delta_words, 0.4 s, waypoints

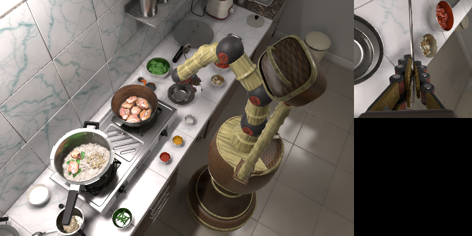R 191 1447 1141, 45 75 48, 74 -61 27, 4. Base. Camera 1618, 4 85 52, 100 -4 0

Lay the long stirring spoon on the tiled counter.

R right 66 down 42 away 77 tipnear 9 cw 15 tipleft 4 close 4 B500500500
